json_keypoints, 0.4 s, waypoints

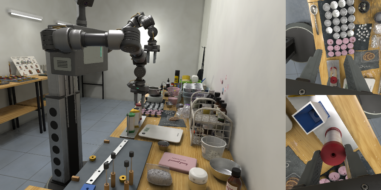R 415 66 117, 0 0 -100, -97 23 0, 40. L 399 351 370, 0 0 -100, 98 -18 0, 40. Base. Camera 803 -1037 461, -31 92 -24, 95 32 4
{"right": {"points": [414.8, 66.0, 237.2, 444.1, 59.6, 117.2, 385.6, 73.3, 117.2]}, "left": {"points": [399.3, 350.7, 490.4, 428.8, 345.3, 370.4, 369.9, 356.0, 370.3]}, "base": [0.0, 0.0, 0.000]}

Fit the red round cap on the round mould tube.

{"right": {"points": [414.6, 65.6, 237.0, 450.3, 57.7, 117.0, 379.2, 74.3, 117.0]}, "left": {"points": [399.4, 350.8, 490.3, 428.8, 345.4, 370.3, 370.0, 356.1, 370.3]}}
